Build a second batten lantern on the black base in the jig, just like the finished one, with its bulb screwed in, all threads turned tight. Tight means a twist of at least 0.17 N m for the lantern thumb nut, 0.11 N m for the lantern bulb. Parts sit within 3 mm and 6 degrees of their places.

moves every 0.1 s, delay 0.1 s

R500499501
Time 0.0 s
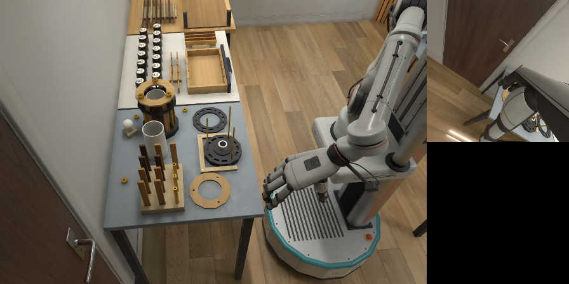C551 R560723369500600501401500490136t521485675i530648677m506649678r482650673l460647646e638622464

R500492501
R500482502
R501481502
R501490501
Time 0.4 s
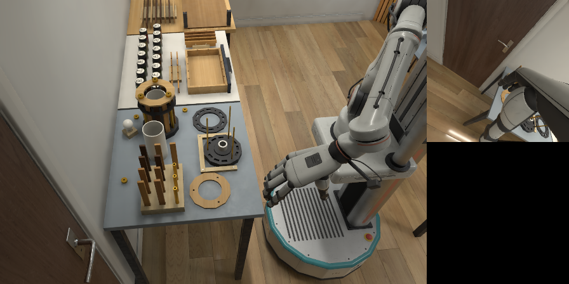C551 R560718370500600501401500490136t521485675i530648677m506649678r482650673l460647646e638622466

hold
R500500501
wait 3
R500499502
hold
R500499502
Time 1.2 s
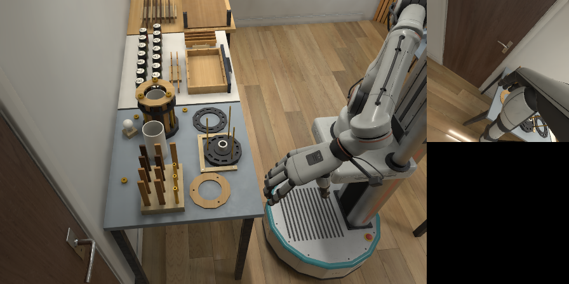C551 R560717370500600501401500490136t521484675i530648677m506649678r482650673l460647646e639622466

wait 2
B500499500
B503493500
B507483500
B512472501
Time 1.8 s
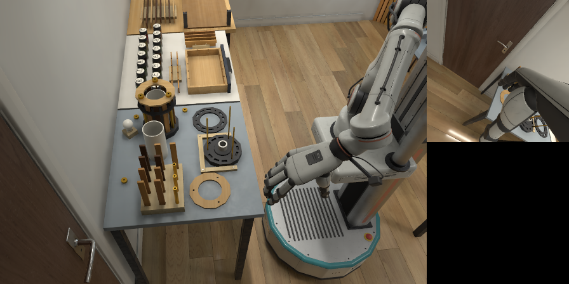C551 R560717370500600501401500490136t521484675i530648677m506649678r482650673l460647646e638622467

B517462501
R499499502 B520454501
B523447501
B525443502
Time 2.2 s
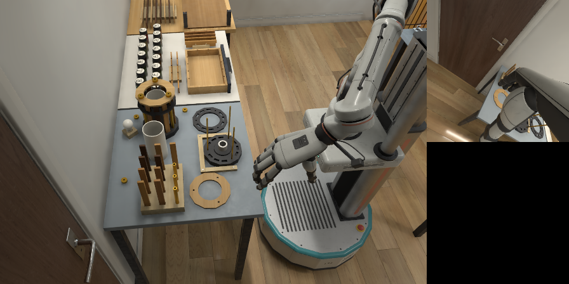C551 R552717386500600501401500489136t521484675i530648677m506649678r482650673l460647646e630622482

B526441502
B525441501
B523444501
B522449501
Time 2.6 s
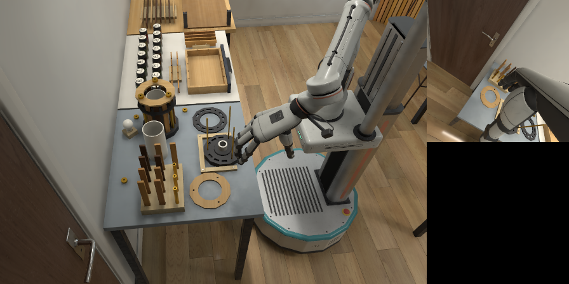C551 R538717409500600501401500489136t521484675i530648677m506649678r482650673l460647646e617622506

B519456501
B515465501
B511474501
B506485500
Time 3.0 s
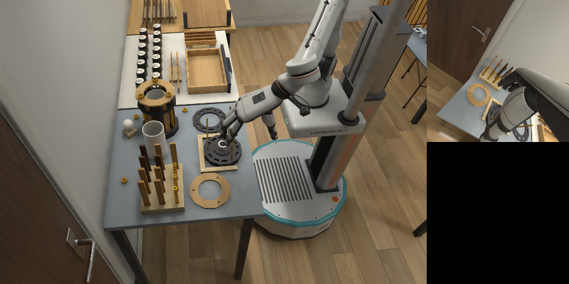C551 R529717426500600501401501489136t521484675i530648677m506649678r482650673l460647646e606622525

hold
hold
hold
hold
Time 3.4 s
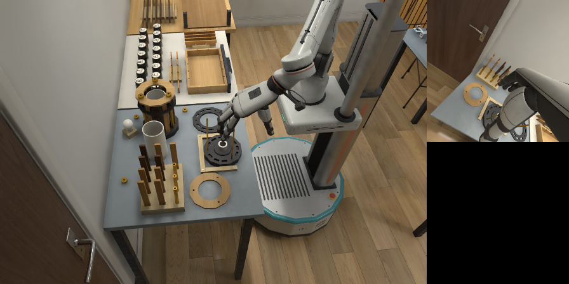C551 R527717431500600501401500489136t521484675i530648677m506649678r482650673l460647646e604622528

hold
Rm500499500
Ri498500500m500483501r500491501l500499501
Ri495500500m500438481r500454496l502475509
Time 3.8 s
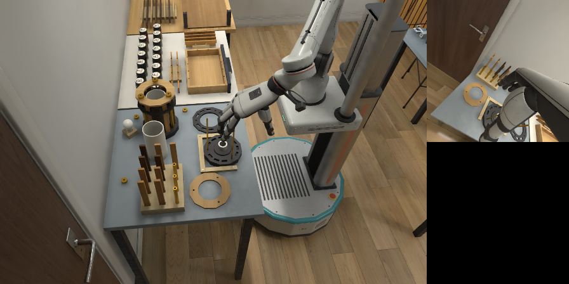C551 R527717431500600501401500489136t521485675i530648677m506648678r482650673l460647646e604622528

Ri493500499m502419447r502414462l507431500
Ri494500499m503437436r503423433l510412463
Rm503474453r503458429l507439435
Rm501494480r501491459l503478442
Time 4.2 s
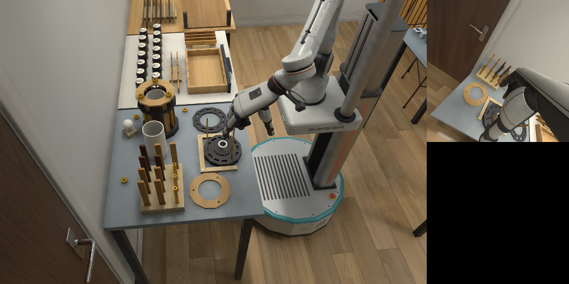C551 R527717431500600501401500489100t521484675i522648676m508564621r484560622l469563630e604622528

Rm501498491r501499486l500499472
Rm500500494r500500497l501500496
Rr500500497l501500497
hold
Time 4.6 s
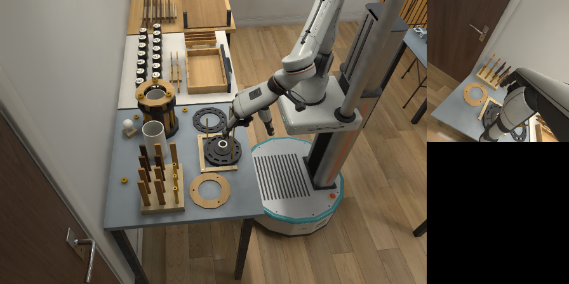C551 R527717431500600501401500489099t521484675i522648676m509561608r486557596l469555588e604622528

Rm500500499
hold
Rl500500499
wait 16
R484493510497503498500t500505501i500488502
R467488519494505496500t500510501i500482502
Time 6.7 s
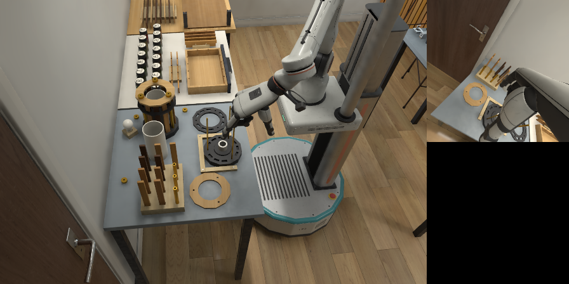C551 R527717431500600501401500489100t521484675i522648676m509562605r486557593l469555585e604622528

R456492525492507495500t500512501i500482501
R452499527491508495500t500513500i500487500
R451503528491509495500t499512500i499487500
R450502529491509495500t499513500i499486500
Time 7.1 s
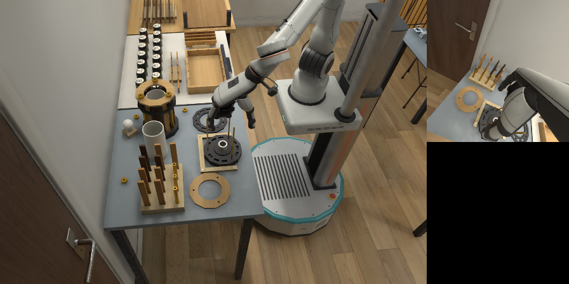C551 R510714439508599490400508498076t522497677i522628678m509562605r486557593l469555585e604622527

R451503528492508495500t500513500i500487500
R451503528492509495500t500512500i500488500
R451503528492509495500t500511500i500495500
R452503528491509496500t500511500i500495500
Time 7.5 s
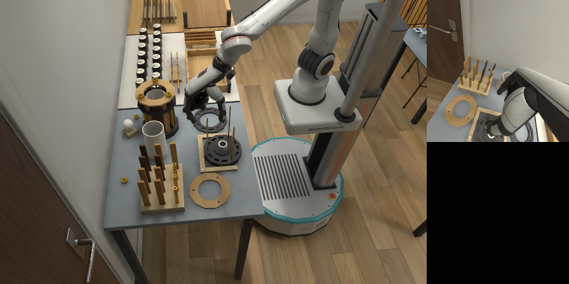C551 R491715448515596478402517507055t521511677i521613678m509562605r486557593l469555585e596623522

R452504528491509496500t500510500
R451504529492509495500t501506500i501490499m500500499r500500499l501500499
R452504528492509495500t500499500i500499500m500500501r500500501l501500500
R452503527491509496500t501500500i500500501m500500501r500500501
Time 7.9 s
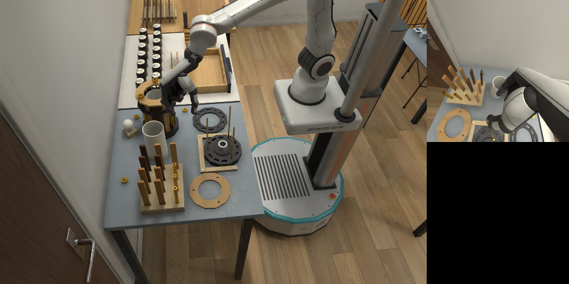C551 R467717460521590462406529518037t521525677i522605678m509562605r486557593l470555585e581626519

R453503527491509496500t499502500i499504501m500500501
R452504528491509495500t500503500
R453504527491509495500
R452504528491509495500
